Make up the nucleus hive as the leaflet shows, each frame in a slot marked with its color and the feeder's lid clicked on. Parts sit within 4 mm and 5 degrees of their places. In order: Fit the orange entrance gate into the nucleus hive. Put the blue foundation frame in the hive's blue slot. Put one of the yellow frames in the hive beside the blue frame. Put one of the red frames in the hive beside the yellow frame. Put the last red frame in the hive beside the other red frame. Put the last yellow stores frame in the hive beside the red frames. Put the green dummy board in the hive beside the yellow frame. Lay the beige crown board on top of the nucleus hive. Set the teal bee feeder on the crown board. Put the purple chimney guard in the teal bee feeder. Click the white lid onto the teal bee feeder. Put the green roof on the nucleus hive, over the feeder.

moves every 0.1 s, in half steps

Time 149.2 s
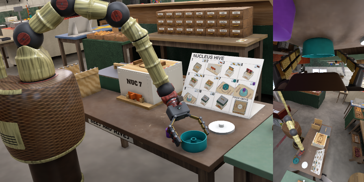C520 R541663515532558425592500539130e472528567

hold
hold
hold
hold
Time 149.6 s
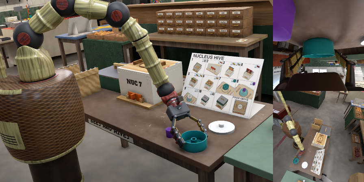C520 R541663515532558425592500539109e472528567

R496478500
R494458506500500500495
R491440528500498500500
R481436553500494500500
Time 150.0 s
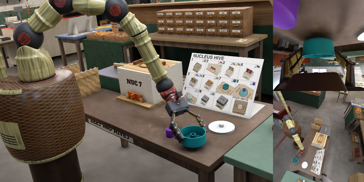C520 R540656518532558425592500540109e471521568

R475436575500490500500
R472440586500488500500
R471442592498488501500
R471442592498488501500
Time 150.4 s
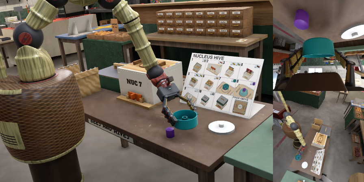C520 R534644535539558428588500548109e465507579

R471442592500488500500
R471442592500488500500
R469442593500488500500
R469442593500490500500
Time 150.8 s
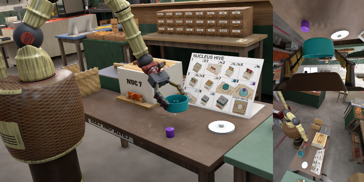C520 R528632555545558432583500555109e456495591

R471442592500488500500
R472442593500488500500
R472442593500488500500
R472444593500488500500
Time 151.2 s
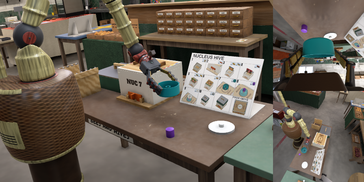C520 R523621573550557435579500562109e446484601

R469444593501488502500
R469442593500488500500
R472442593500488500500
R473446595500488500500
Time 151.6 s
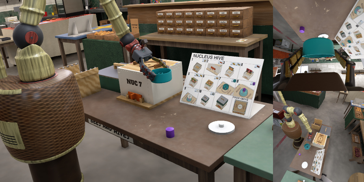C520 R516608595557557441572500570109e435475608

R473450600502488499500
R474456601502486499500
R475460603500486500500
R476468605500486500500
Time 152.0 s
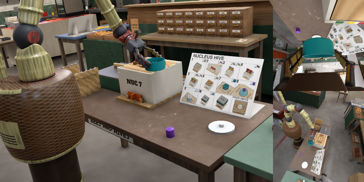C520 R511599617562557447565500576109e426470615

R478476608500486500500
R481482609501486502500
R485490611501486502500
R488496609502484499500
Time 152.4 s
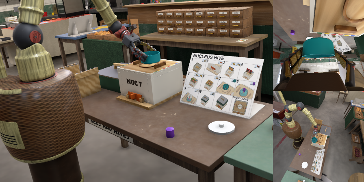C520 R507596641567558453557501582109e420471624

R490506608502484499500
R492512607502486499500
R495518598500486500500
R497522585500488500500
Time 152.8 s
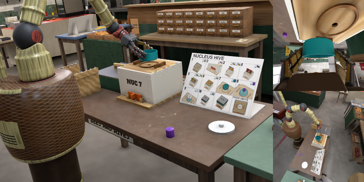C520 R506599664572557460548501588109e418477635

R498520567503490501500
R499516549503492501500
R502510534502492499500
R502508522
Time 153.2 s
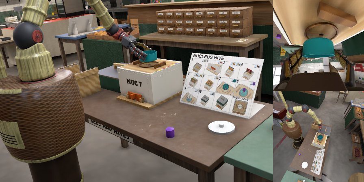C520 R505603676574557465543500590109e417483641

R500504516
R499502510
R500500504
hold
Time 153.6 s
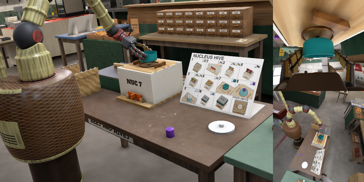C520 R505604679574557465542500591109e417485642

hold
R500496496
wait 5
R502496496
hold
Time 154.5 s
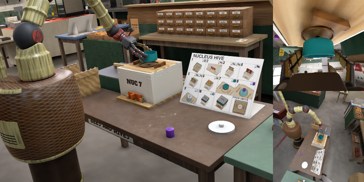C520 R506604679574557465542500591109e418485642

hold
hold
R498508497
R498518497499498498500
R498522497
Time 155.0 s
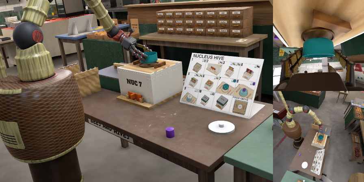C520 R506607679575557465542500591109e418487643

R498518497
R501514497
R501512497
R501508497
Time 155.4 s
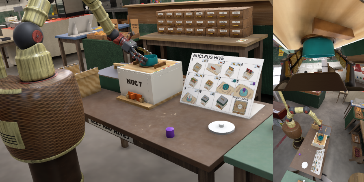C520 R505611679575556466542500591109e419489644

R499506498
hold
hold
hold
R501498497500500500515
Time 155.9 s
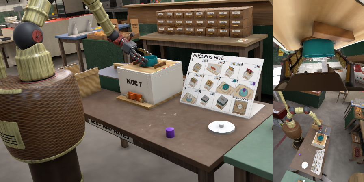C520 R505612679575557466542500591109e419490645

hold
hold
hold
hold
hold
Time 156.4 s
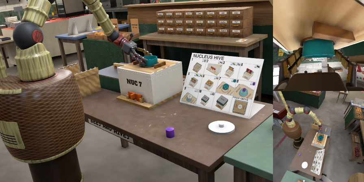C520 R505612679575557466542500591118e419491645

hold
hold
R498486497
R495470499
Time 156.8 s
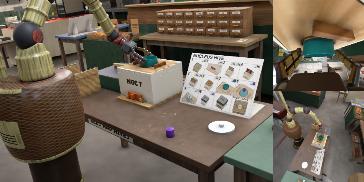C520 R505611679575556466542500591124e419490644

R488444500
R483420499503502501500
R486426473508510502460
R498464429516520507460
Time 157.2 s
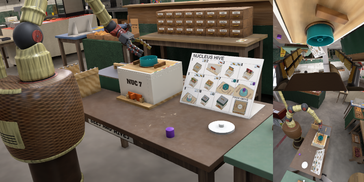C520 R502597676573559465546496589124e415479639

R510504396521526511460
R515520389523526512500
R514526390523526512500
R510528392522528510460
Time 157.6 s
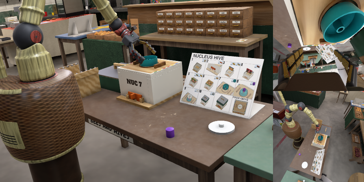C520 R505602652561571463563486577113e420471627

R511528393522528510460
R511530393521528511460
R512530395522526510460
R511534393523526512500
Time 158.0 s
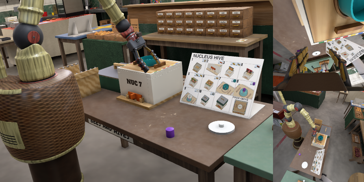C520 R508609630547581465578480560077e426468614

R509534394523526512500
R510534396522528510500
R510536399522528510500
R510540399522526510500
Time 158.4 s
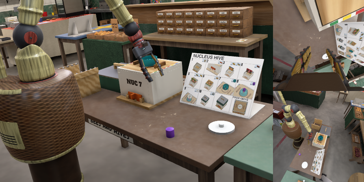C520 R510617610535589471588478541060e434467601

R510540399522526510500
R510540399522526510500
R509540402522526510500
R507544403522528510500
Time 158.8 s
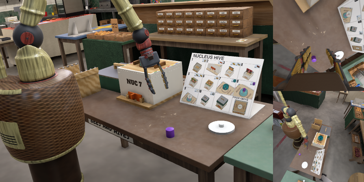C520 R513628586522596483597481516060e445469586

R508544404522528510500
R508546404522526510500
R509546406522526510500
R509548406522526510500
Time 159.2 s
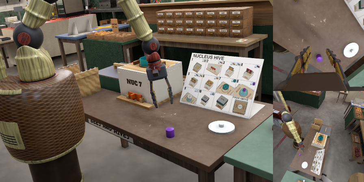C520 R516639565511599496599488494060e457475569

R510546411521524508500
R508542419520522507500
R507534433517520506500
R504526449512516505500
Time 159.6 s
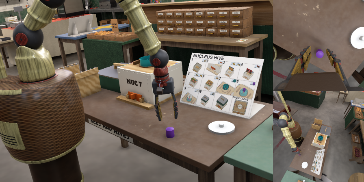C520 R518648548506599509597496477060e464485552

R503518461508512502500
R502512471507508503500
R499508479505506501500
R501502486503504501500
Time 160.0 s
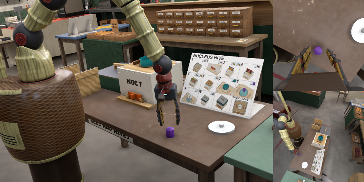C520 R519651542505599513596499471060e465489545

R497500490
hold
R497498499
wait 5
R497496502
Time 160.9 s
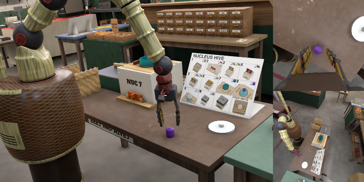C520 R519651542504599513596500470060e465490544

hold
hold
hold
R493508500
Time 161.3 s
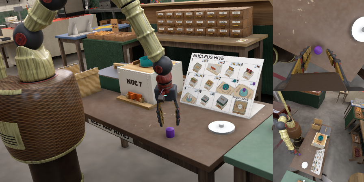C520 R519652542504599513596500471060e465490544

R492518498502500499500
R492524498
R497522499
R497518499
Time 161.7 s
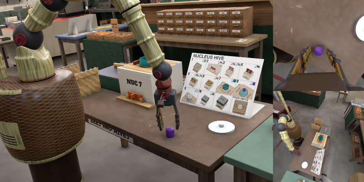C520 R518657542504599514596500471060e467494544

R497514499500500500474
R497510499
R497506499
hold
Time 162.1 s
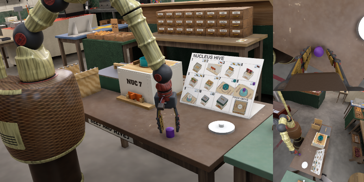C520 R518660542504599514596500471059e468497543

hold
hold
hold
hold
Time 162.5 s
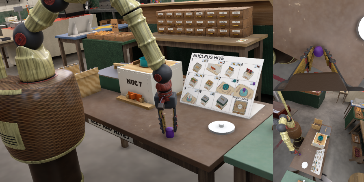C520 R518660542504599514596500470038e468497543

hold
hold
R498496501500500500495
hold
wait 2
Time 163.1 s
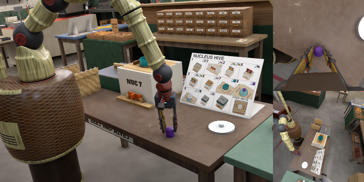C520 R518660542504599514596500470037e468497543

R497478499
R496458505
R495438526
R490432550
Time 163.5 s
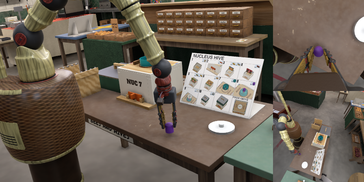C520 R518653544505599514595500470037e465490546

R491428571500504500500
R489432583500506500500
R488432586501506502500
R488432586
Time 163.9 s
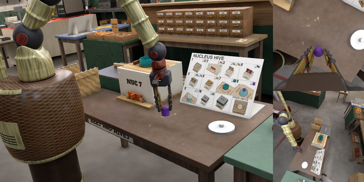C520 R516638561505599513594499467037e459477557

R488430586503504501500
R489430588
R489430588500504500500
R489432588501504502500
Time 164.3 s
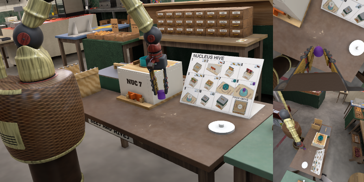C520 R514624580506599512593499464037e452467569

R489432588503504501500
R491432587503504501500
R488432586501504502500
R488430586500504500500
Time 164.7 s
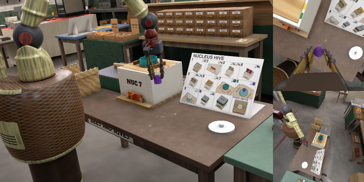C520 R512610599506599513592500461037e443458579

R489432588502504499500
R489436590503504501500
R490440592501504502500
R489446595501504502500
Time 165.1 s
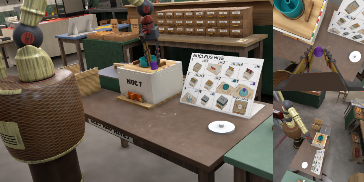C520 R511596619506599512591499458037e435453587

R486454599502504499500
R489458602502504499500
R487468603501504502500
R488478605503504501500
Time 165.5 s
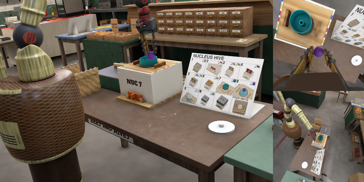C520 R509589638507599512590499456037e431452596

R487490608502506499500
R486498606
R488508598502504499500
R490514585
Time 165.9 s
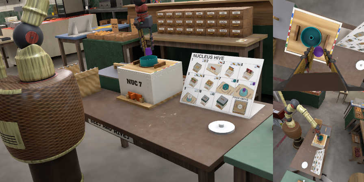C520 R506589664507599511588499452037e431456607

R490516566503504501500
R492514549
R494510534502502499500
R496506525
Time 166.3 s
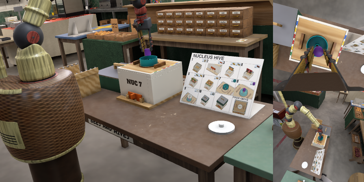C520 R505592676507599512587500450037e432461614

R496506516
R496504509
R498500504
R498496501
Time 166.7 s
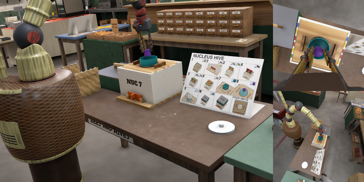C520 R505594679507599512587500450037e433462616

hold
hold
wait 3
R497508499
R498522501497500499500
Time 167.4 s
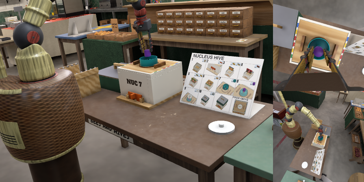C520 R505595679507599512587500450037e433463616

R500530500
R500532500
R496530498502500499500
R496526498
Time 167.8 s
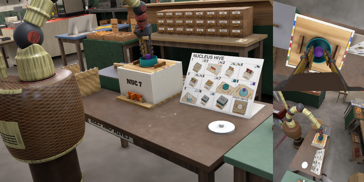C520 R505603679508599512587499450037e435466618

R496522498
R496518498
R497512499
R498506501
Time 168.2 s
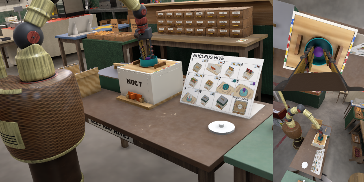C520 R505607679508599512587499450037e437469619

hold
hold
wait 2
R499498498500500500510
R499498498500500500507
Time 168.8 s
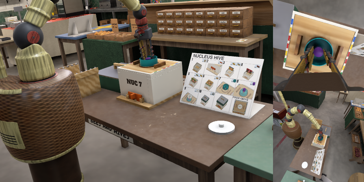C520 R505608679508599512587499450037e437469619

hold
hold
R497492499
R496478498
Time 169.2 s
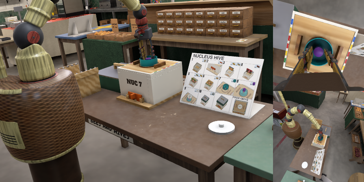C520 R505607679508599512587499450044e437469619

R498458497
R508438482500504500500
R516432460500508500500
R533448434502512499500
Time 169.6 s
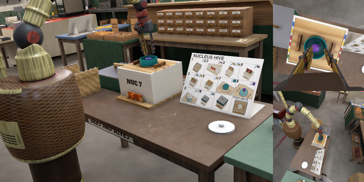C520 R508595673509599512585499447045e434463614

R544472413501516497500
R551494405501520497500
R552504404502520496500
R552512407502520496500
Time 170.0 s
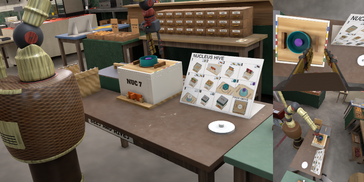C520 R519594653512598512576499436044e437460604

R549516406501520497500
R547524407500520496500
R548528409500520496500
R546534410501520495500
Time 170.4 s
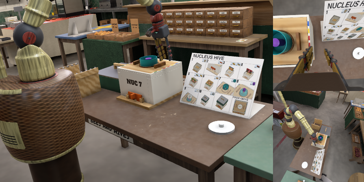C520 R531600633516598511566498425044e444462596

R547536411501520495500
R546540412501520497500
R545542415501520497500
R543546416501518495500
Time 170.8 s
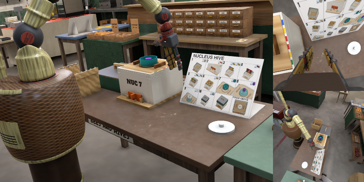C520 R541610615519598510554498416045e452468588

R543548416501518495500
R543548416500518496500
R543550416500520496500
R544550418501520495500
